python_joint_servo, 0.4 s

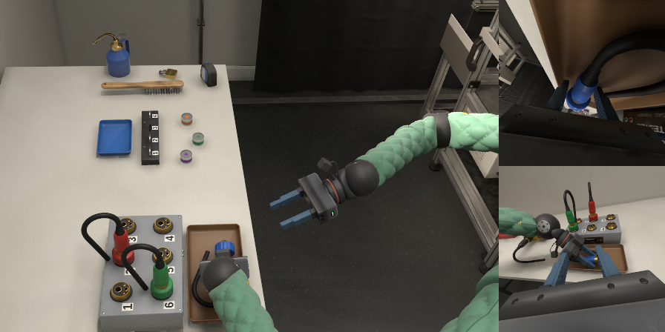R joints 59 3 -79 111 -160 46 42, 567 435 188, 34 89 -29, 93 -36 1, 50. L joints 81 93 -105 114 -70 31 148, 625 543 25, 48 -49 -73, 60 79 -13, 48. Torso joints 653. Camera 45 1106 1183, 49 -51 -71, -67 -74 8
right.servo_j([1.035, 0.053, -1.372, 1.931, -2.789, 0.810, 0.734])
right.gripper.move(0.050)
left.servo_j([1.420, 1.620, -1.826, 1.988, -1.220, 0.548, 2.584])
left.gripper.move(0.048)
torso.move(0.653)

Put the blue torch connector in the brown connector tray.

right.servo_j([1.035, 0.054, -1.371, 1.932, -2.790, 0.810, 0.734])
left.servo_j([1.448, 1.690, -1.734, 2.032, -1.210, 0.664, 2.615])
